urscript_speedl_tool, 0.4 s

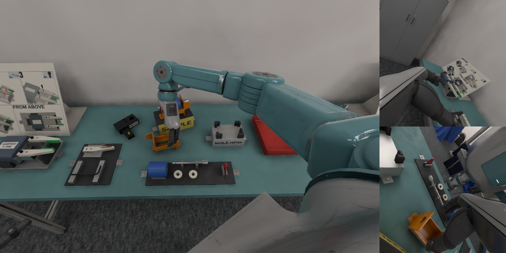R -80 488 415, -28 95 13, 28 21 -94, 73, tips 15 3 125, 21 91 126, 4 91 125. L -402 402 91, 11 21 97, 99 -10 -9, 96, tips 15 12 123, 21 -106 124, 4 -106 125. Base. Head -33 48. Camera 585, 0 74 67, 100 0 0

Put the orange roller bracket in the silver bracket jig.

speedl(in_tool([-0.005, 0.009, 0.076, 0.05, 0.02, 0.07]), a=5) # right
rq_move(76) # right
set_thumb([0.000, 0.008, 0.000]) # right
set_index([0.000, -0.004, 0.000]) # right
set_middle([0.000, -0.003, 0.000]) # right
speedl(in_tool([0.000, 0.000, 0.000, 0.00, 0.00, 0.00]), a=5) # left
rq_move(0) # left
set_thumb([0.000, 0.000, 0.000]) # left
set_index([0.000, 0.000, 0.000]) # left
set_middle([0.000, 0.000, 0.000]) # left
set_base([0.000, 0.000, 0.000])
set_head([0.00, 0.00])
